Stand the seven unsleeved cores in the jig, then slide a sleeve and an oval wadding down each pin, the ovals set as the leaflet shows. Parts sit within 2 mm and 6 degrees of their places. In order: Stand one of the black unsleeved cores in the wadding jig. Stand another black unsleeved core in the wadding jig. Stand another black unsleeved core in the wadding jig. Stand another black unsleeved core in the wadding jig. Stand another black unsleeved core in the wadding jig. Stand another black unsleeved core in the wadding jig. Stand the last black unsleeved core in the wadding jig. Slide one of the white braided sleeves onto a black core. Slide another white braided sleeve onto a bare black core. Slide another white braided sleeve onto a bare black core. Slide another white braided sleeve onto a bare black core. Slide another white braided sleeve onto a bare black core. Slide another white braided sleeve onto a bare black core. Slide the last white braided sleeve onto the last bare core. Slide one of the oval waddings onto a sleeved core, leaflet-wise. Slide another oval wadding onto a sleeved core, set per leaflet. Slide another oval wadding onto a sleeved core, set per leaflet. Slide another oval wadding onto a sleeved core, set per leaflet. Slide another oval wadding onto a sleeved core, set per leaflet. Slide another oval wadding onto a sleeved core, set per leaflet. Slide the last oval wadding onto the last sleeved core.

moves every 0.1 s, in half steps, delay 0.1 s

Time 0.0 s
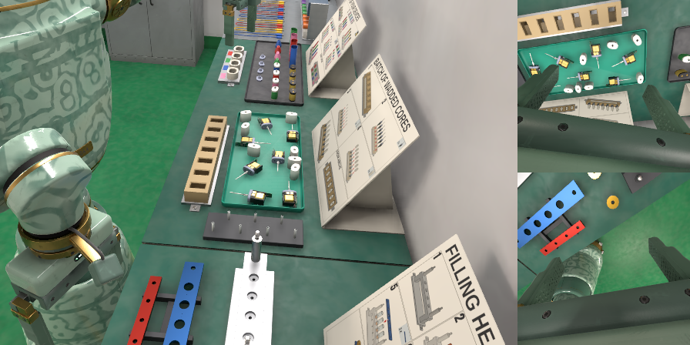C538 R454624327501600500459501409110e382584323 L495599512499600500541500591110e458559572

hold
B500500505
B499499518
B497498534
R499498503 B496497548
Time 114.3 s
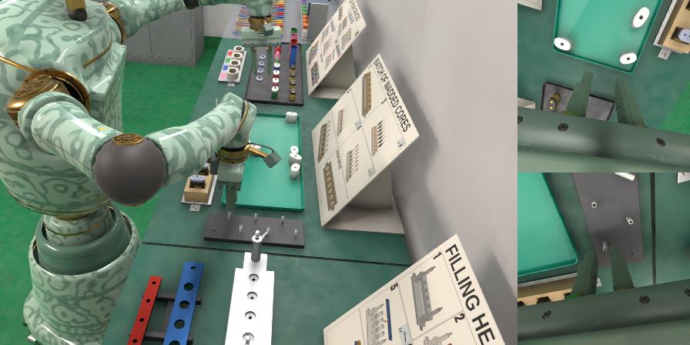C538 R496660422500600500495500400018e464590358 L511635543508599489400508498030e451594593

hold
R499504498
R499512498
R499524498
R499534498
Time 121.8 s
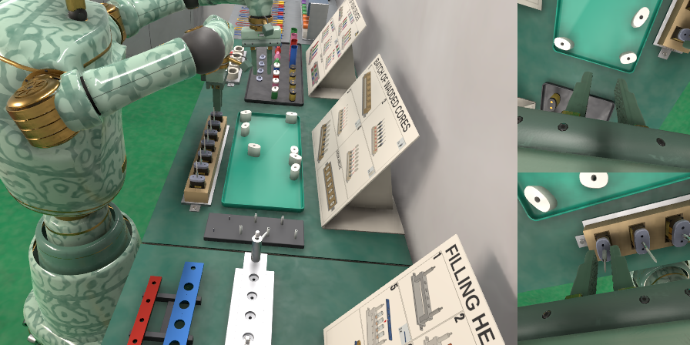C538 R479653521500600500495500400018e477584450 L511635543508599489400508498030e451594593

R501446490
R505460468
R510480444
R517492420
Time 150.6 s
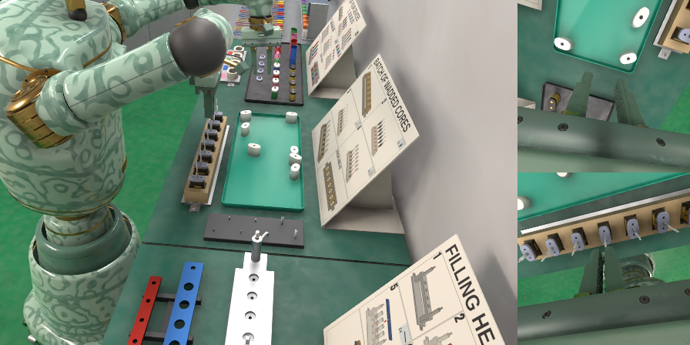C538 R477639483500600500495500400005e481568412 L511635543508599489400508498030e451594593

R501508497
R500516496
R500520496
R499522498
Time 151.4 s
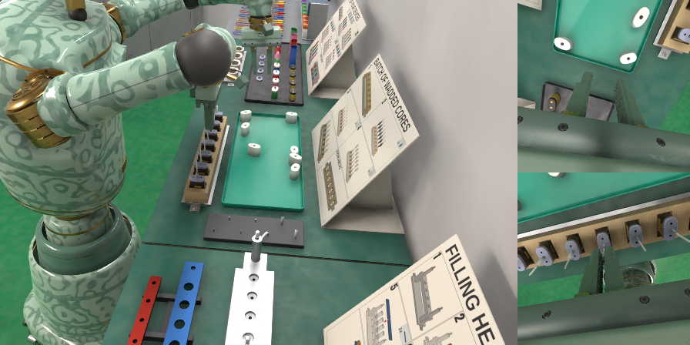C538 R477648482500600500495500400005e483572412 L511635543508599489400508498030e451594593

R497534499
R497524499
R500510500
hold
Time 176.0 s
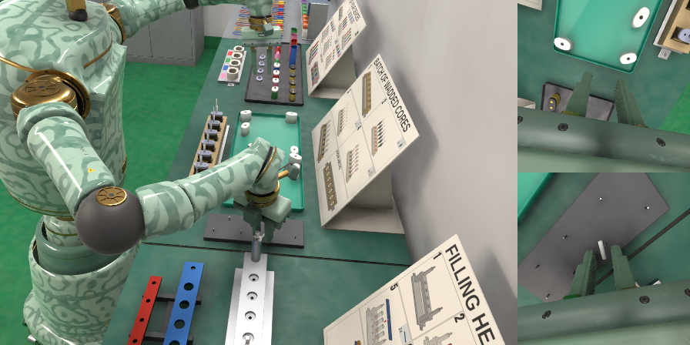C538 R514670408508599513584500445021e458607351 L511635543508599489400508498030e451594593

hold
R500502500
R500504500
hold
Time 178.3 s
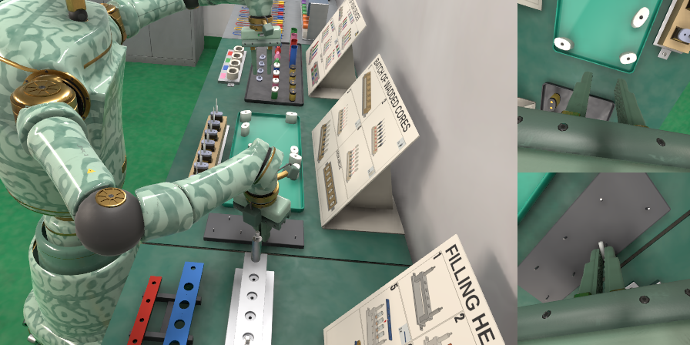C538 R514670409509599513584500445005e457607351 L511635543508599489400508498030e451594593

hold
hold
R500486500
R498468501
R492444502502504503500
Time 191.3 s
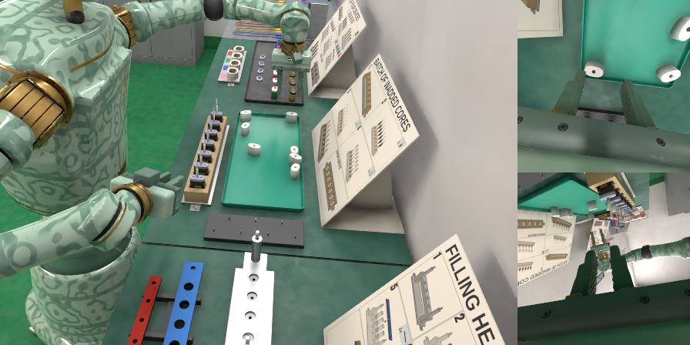C538 R468633409531533589406500533018e383626338 L533650537501600498401501513046e471597578

L512556514
L503534505
L500514500
hold
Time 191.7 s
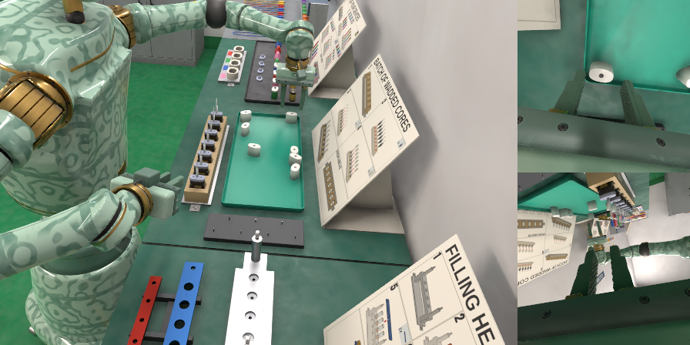C538 R468633409531533589406500533018e383626338 L535661540500600500401500513046e473602576

hold
hold
hold
L501508502
L502518503502500499497
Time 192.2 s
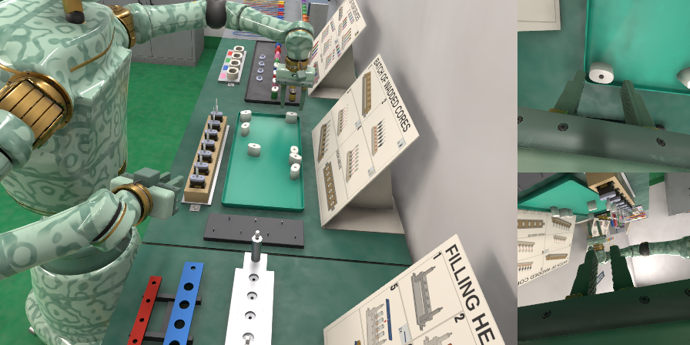C538 R468633409531533589406500533018e383626338 L535661539500600500401500513046e473602576

L505528504502502499500
L504534503500502500497
L501530502
L498522501500500500497
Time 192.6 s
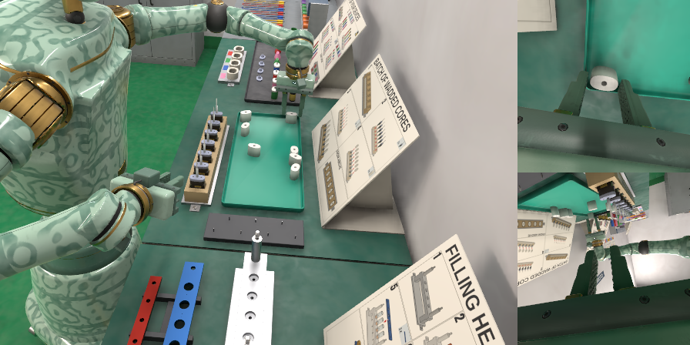C538 R468633409531533589406500533018e383626338 L536668540500600500401500514040e474605575

L500510500499498498500
L500502500499496498497
hold
L498500501500498500500
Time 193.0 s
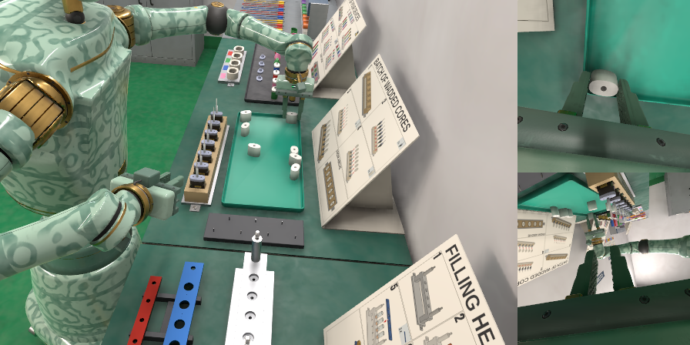C538 R468633409531533589406500533018e383626338 L536670540500600500401500512035e473607575

hold
hold
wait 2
L500486500
L498468501
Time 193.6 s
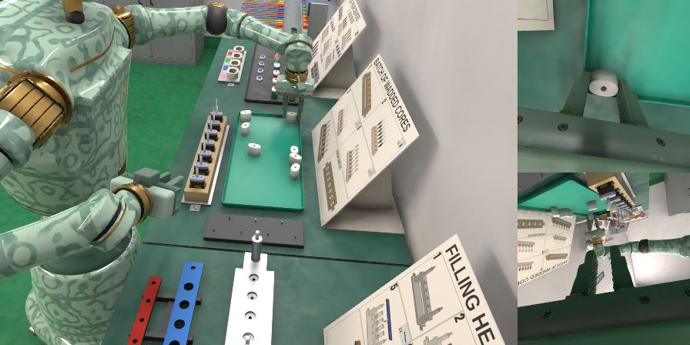C538 R468633409531533589406500533018e383626338 L536670540500600500401500512034e473607575

L497442499
L495422498
L485408497
L470406491501498502500
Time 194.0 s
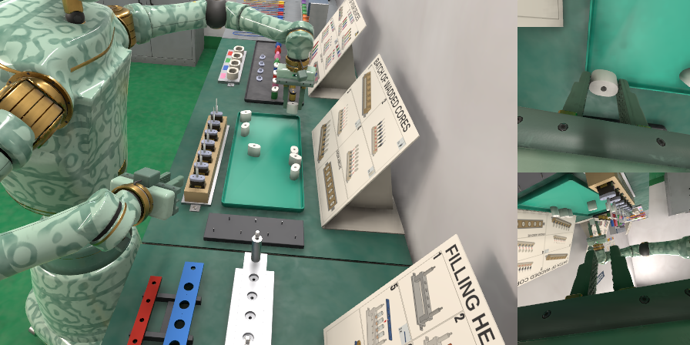C538 R468633409531533589406500533018e383626338 L536659540501600500401501512034e473601576

L448418485
L427434479500498500500
L410458474500496500500
L402478472
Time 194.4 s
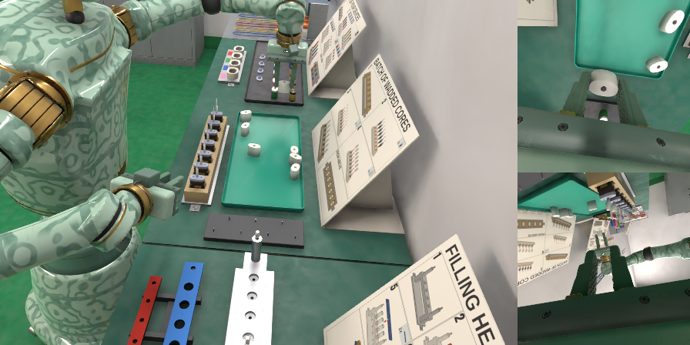C538 R468633409531533589406500533018e383626338 L526641537501600500401501510034e468592581

L399492471501498502500
L397498470499496503500
L396500469499496503500
L397502470499496503500
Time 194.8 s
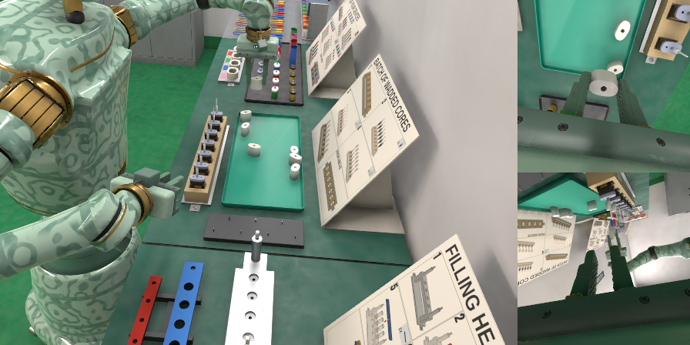C538 R468633409531533589406500533018e383626338 L504638530501600500400501508034e461592588

L404502471
L413502475499498503500
L437502482499498503500
L461500487
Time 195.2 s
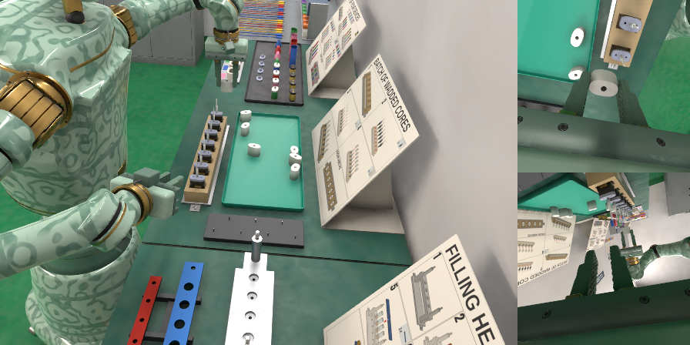C538 R468633409531533589406500533018e383626338 L484638524501600500400501506034e459593590

L480500493
hold
hold
hold
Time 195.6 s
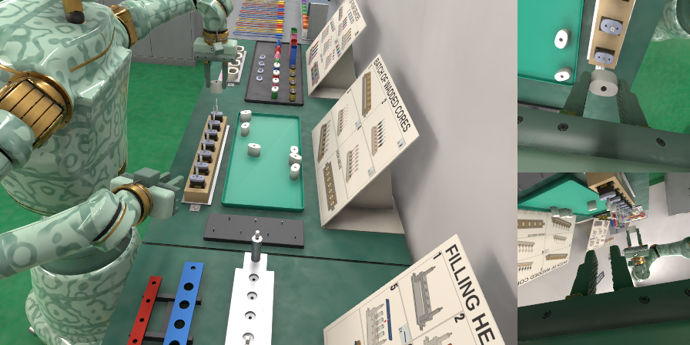C538 R468633409531533589406500533018e383626338 L479638522500600500400500505034e459593590

hold
hold
L499500498
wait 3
L499510498
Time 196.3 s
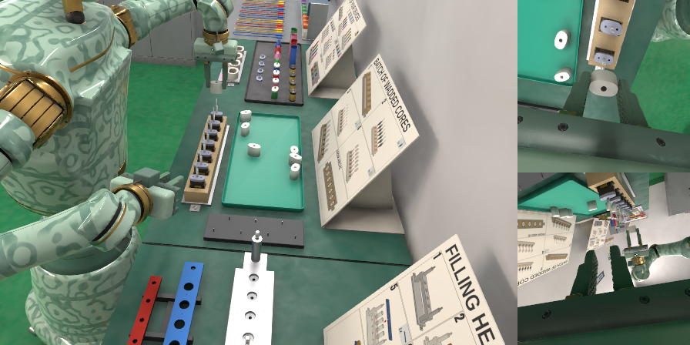C538 R468633409531533589406500533018e383626338 L479638522500600500400500505034e459593590

L498522497
L498536497500502500500
L499546498
L502550499
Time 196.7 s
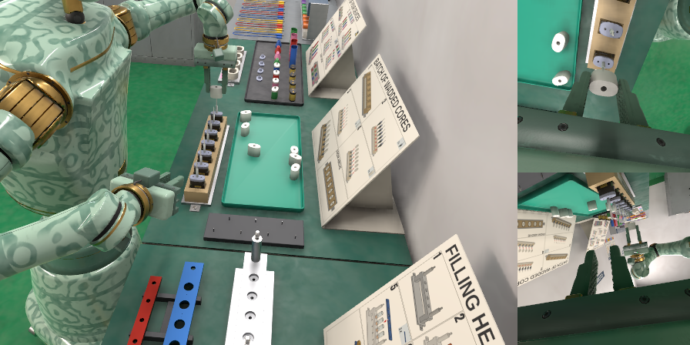C538 R468633409531533589406500533018e383626338 L479643521500600500400500506034e460596590

L499548498
L497538499
L500526500
L500514500
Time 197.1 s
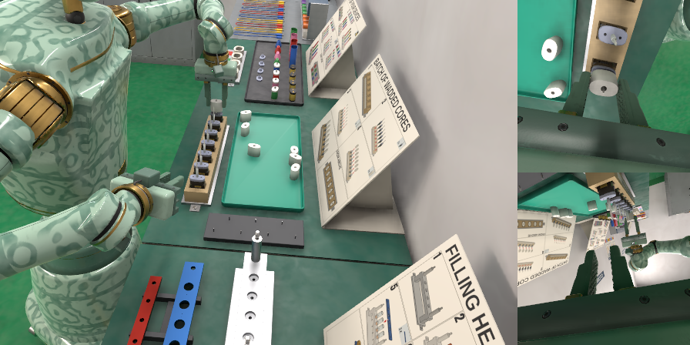C538 R468633409531533589406500533018e383626338 L479653521500600500400500506034e460601590

hold
hold
hold
L498498501499500498512
hold
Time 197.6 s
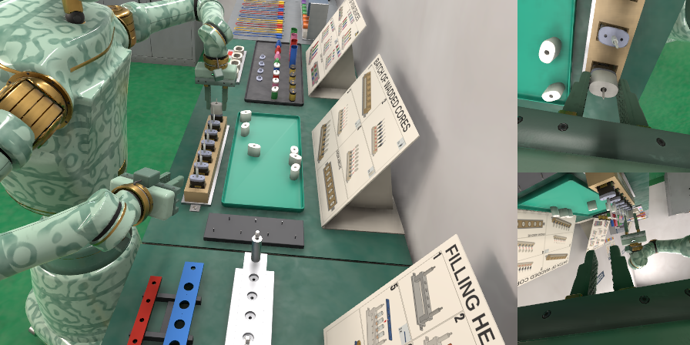C538 R468633409531533589406500533018e383626338 L479655521500600500400500506034e460602590

L500496500500500500500
L500494500
L500484500
L500472500
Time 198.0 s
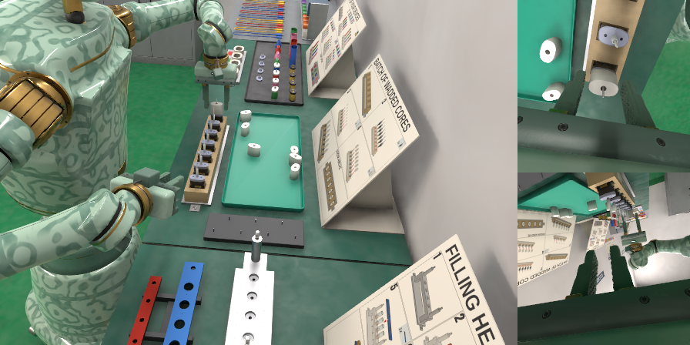C538 R468633409531533589406500533018e383626338 L479655521500600500400500506046e460601591

L501456502
L505446504500496500500
L520460519500484500500
L538480532500472500500
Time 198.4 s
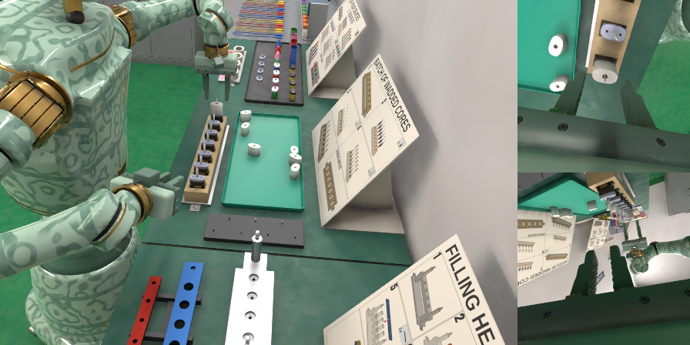C538 R468633409531533589406500533018e383626338 L480646521500600500400500505046e459597591

L556494547500458500500
L568502556500450500500
L567522554500450500500
L558546548500456500500
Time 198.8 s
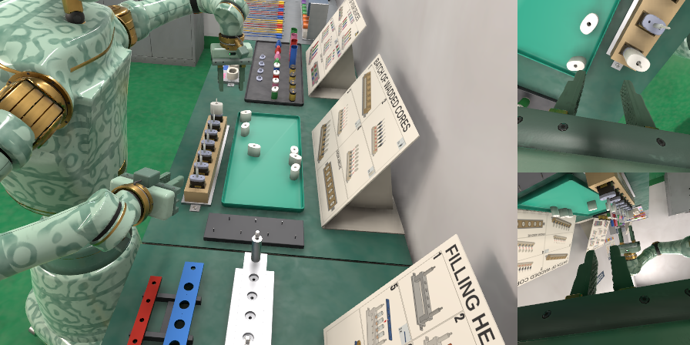C538 R468633409531533589406500533018e383626338 L491644531500600499403500476046e455597594

L540566531502472499500
L520574516502484499500
L507560505
L501538502
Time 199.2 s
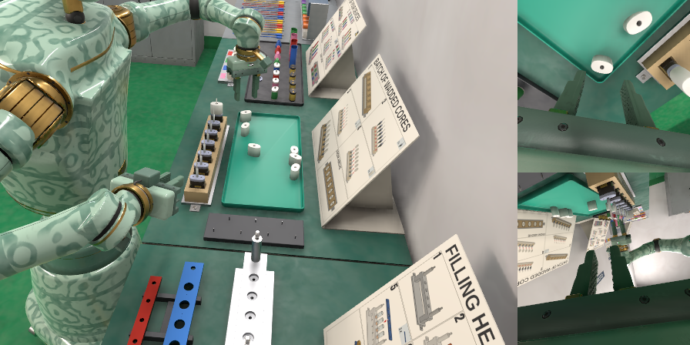C538 R468633409531533589406500533018e383626338 L500656538499600500411499454046e455603594

L500518500
hold
hold
hold
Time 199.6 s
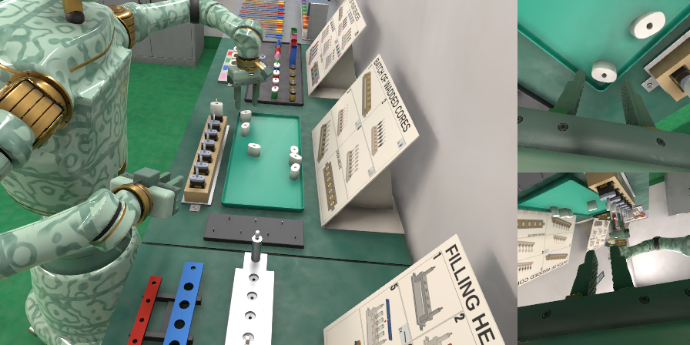C538 R468633409531533589406500533018e383626338 L500662539500600500411500454046e455605594

L500506500499502498500
L499516498499504498497
L499526498
L499532498500502500497
L500528500500502500500
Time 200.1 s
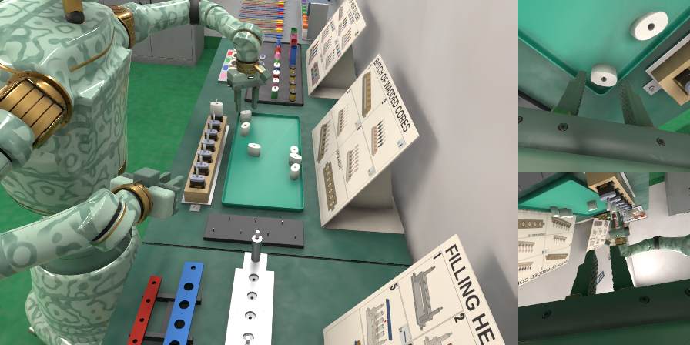C538 R468633409531533589406500533018e383626338 L500665539500600500411500455043e455607594

L500520500500502500497
L498510501500500500500
L498502501500496500497
hold
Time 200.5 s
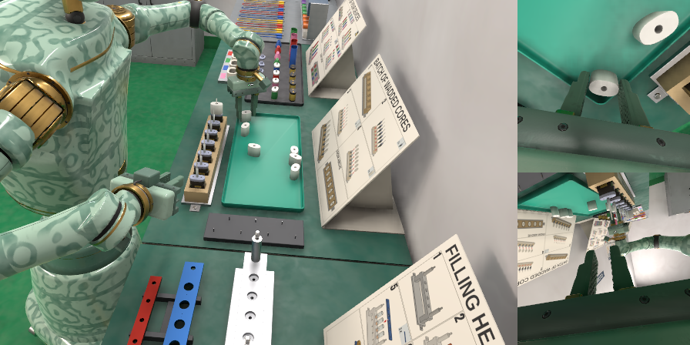C538 R468633409531533589406500533018e383626338 L500670539500600500410500456037e455609594

L500498500500498500500
hold
hold
hold
L498486501
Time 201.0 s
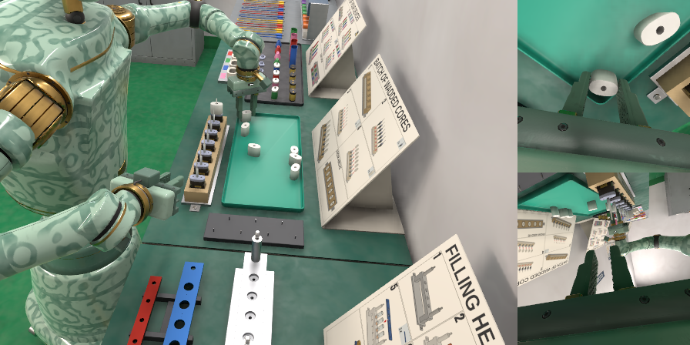C538 R468633409531533589406500533018e383626338 L500670539500600500411500454035e455609594

L498470501
L497444499
L496422497
L491408489500506500500
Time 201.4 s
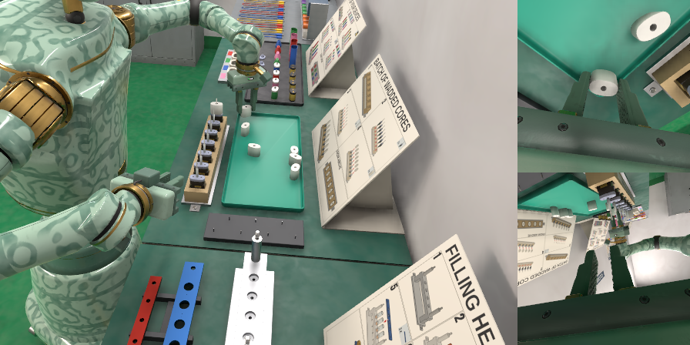C538 R468633409531533589406500533018e383626338 L500663539500600500411500454035e455606594

L480408477500512500500
L467418457500522500500
L454436438501530502500
L445460425503536501500
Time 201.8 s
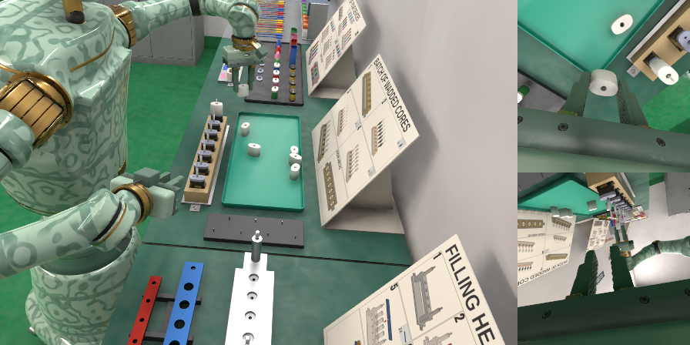C538 R468633409531533589406500533018e383626338 L496644533501600499407500463035e456598593

L440480421501540502500
L441492423501540502500
L447498429500536500500
L461502446498526501500
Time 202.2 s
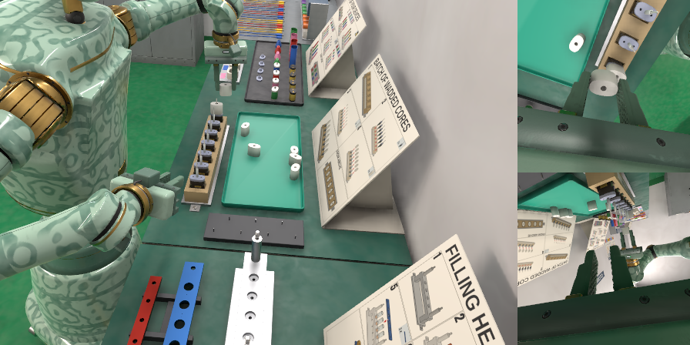C538 R468633409531533589406500533018e383626338 L484638516500600501400501490035e465594585

L474502466498516501500
L487502484498508501500
hold
hold
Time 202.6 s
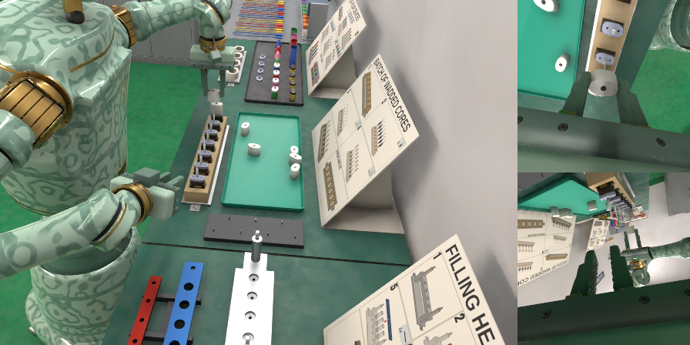C538 R468633409531533589406500533018e383626338 L478638508501600500400501504035e470593579

hold
L500510500500502500500
L499522498500504500500
L499536498498504501500
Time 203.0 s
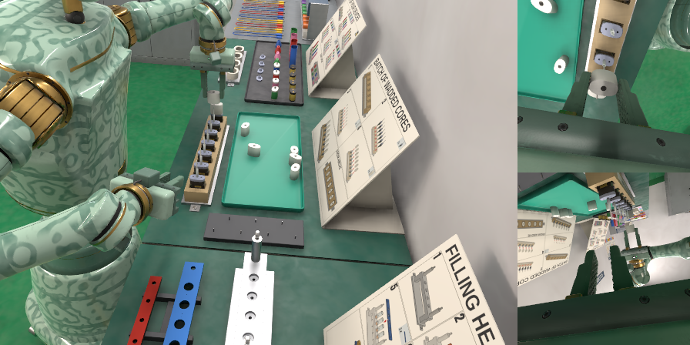C538 R468633409531533589406500533018e383626338 L478640508500600500400500505035e470594579

L499546498498504501500
L499550498
L500548500
L500538500
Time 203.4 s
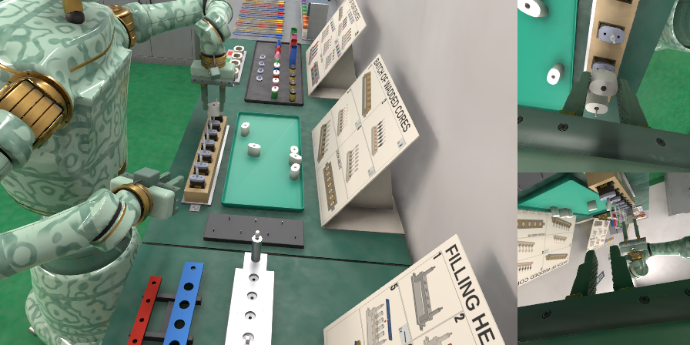C538 R468633409531533589406500533018e383626338 L478650508500600500400500507035e470599579

L498526501
L497514499
hold
L500500500
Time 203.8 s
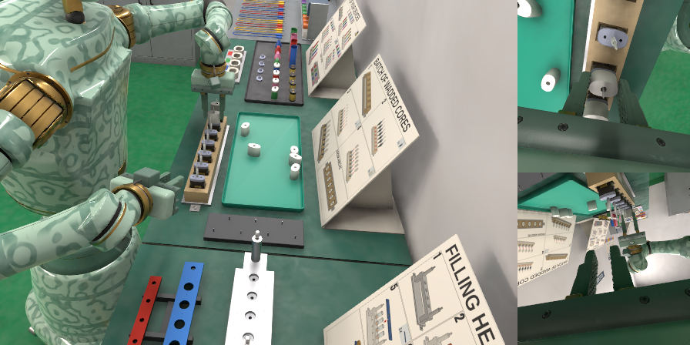C538 R468633409531533589406500533018e383626338 L478655508500600500400500507035e470603579

hold
L500498500500500500511
hold
hold
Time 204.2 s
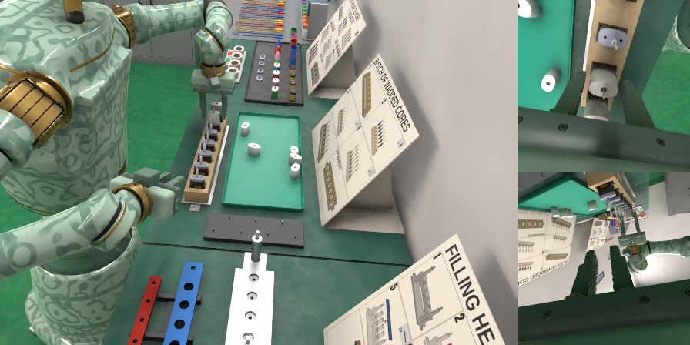C538 R468633409531533589406500533018e383626338 L478655508500600500400500507046e470603579

L498496501
L498494501
L500484500
L500470500
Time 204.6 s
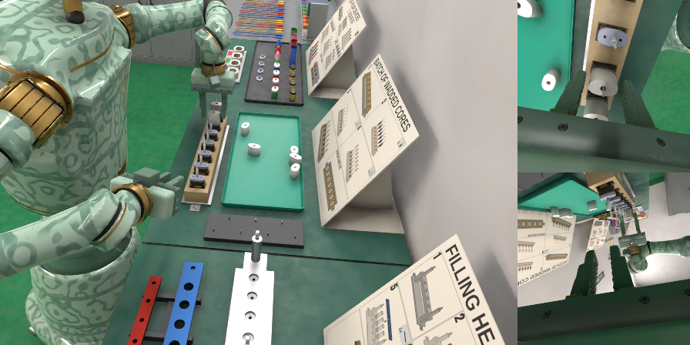C538 R468633409531533589406500533018e383626338 L478654508500600500400500507046e470603579

L501452502500498500500
L504444503500492500500
L510460506500480500500
L521482509500466500500
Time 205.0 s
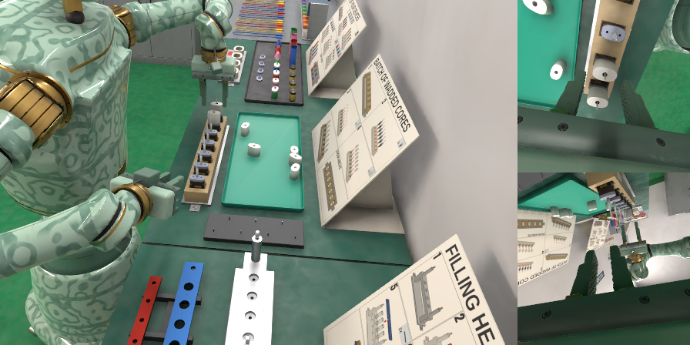C538 R468633409531533589406500533018e383626338 L479644508500600499400500503046e470598579

L528496514500452500500
L534500516500444500500
L534500516500442500500
L535498517502442499500
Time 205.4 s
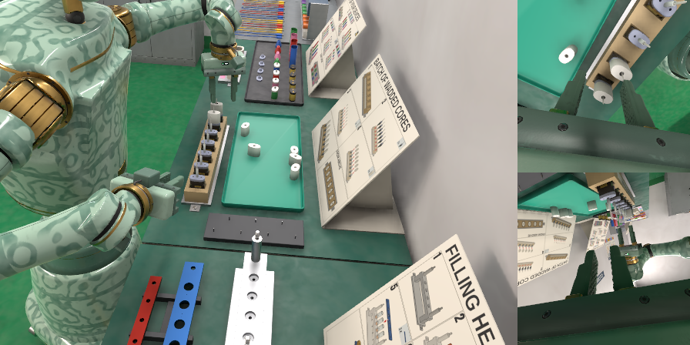C538 R468633409531533589406500533018e383626338 L486643511500600499406499466046e469598581

L535498517502442499500
L534500516500440500500
L536500515499440498500
L534502516499442498500
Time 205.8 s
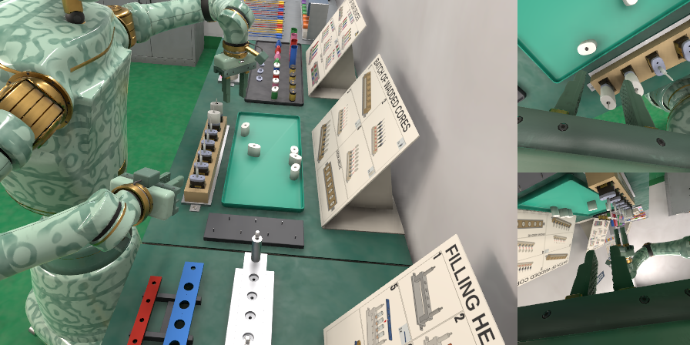C538 R468633409531533589406500533018e383626338 L493643515500600500431499428046e469599581

L531518515500448500500
L527538512500454500500
L521562509502468499500
L512574505502482499500
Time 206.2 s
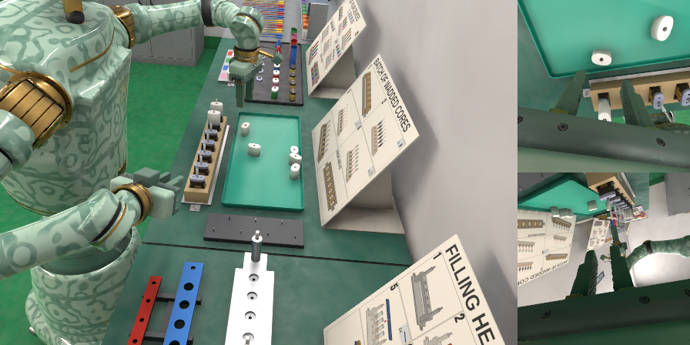C538 R468633409531533589406500533018e383626338 L500649518500600500462500407046e468603582

L503562501499492498500
L500540500
L498518501
hold
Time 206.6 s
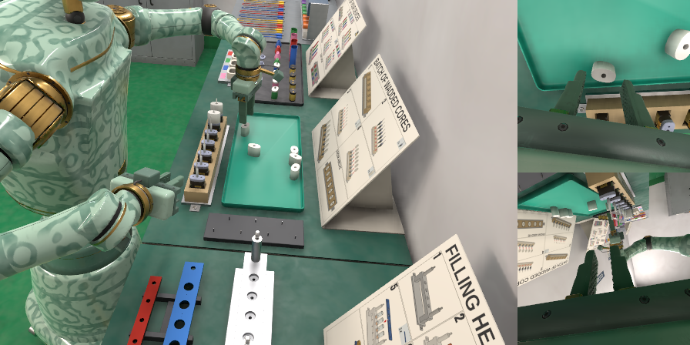C538 R468633409531533589406500533018e383626338 L501661518500600500467500405046e468610582

hold
L498508501500502500500
L498516501500506500497
L497526499500506500500
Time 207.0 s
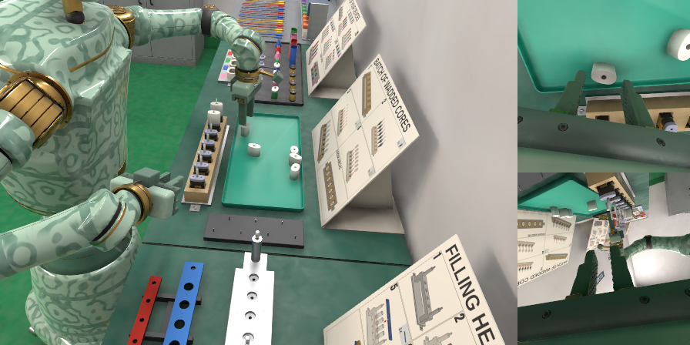C538 R468633409531533589406500533018e383626338 L501663519500600500466500406046e467611582

L497534499500504500500
L498530501500502500497
L500520500
L500510500500498500497
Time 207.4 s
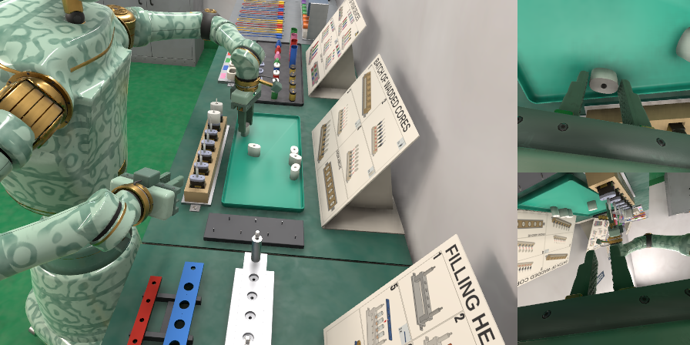C538 R468633409531533589406500533018e383626338 L501669519500600500463500407040e467614582

hold
L498500501500498500497
L498498501500498500500
L498498501500498500500
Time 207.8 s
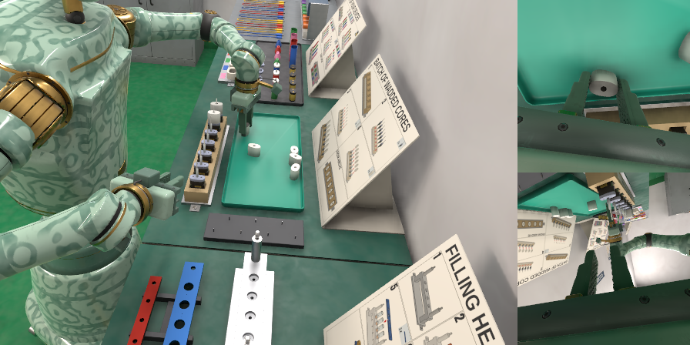C538 R468633409531533589406500533018e383626338 L501670519500600500465500406034e467615582

hold
hold
L499486498
L499466498
L498438501
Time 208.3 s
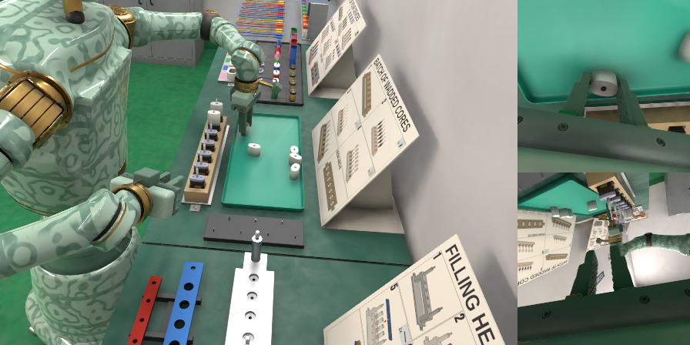C538 R468633409531533589406500533018e383626338 L501669519500600500465500406034e467614582

L497414499500504500500
L492400493500512500500
L483400486502522499500
L476418477502536499500
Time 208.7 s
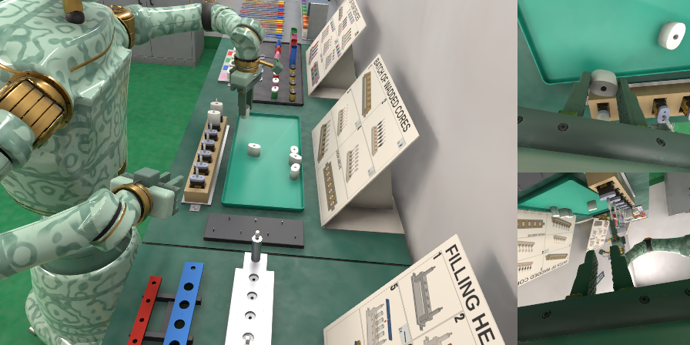C538 R468633409531533589406500533018e383626338 L500652518500600500462500408034e468605582

L468442467501550502500
L465468465501558502500
L462488464500558500500
L461498462500558500500
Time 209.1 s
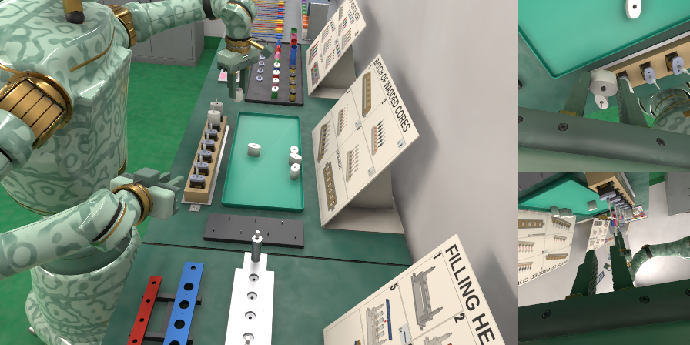C538 R468633409531533589406500533018e383626338 L494638511501600500432501426034e471596578

L461500462501560502500
L461500462501560502500
L461500462498560501500e518500470
L465500465498556501500
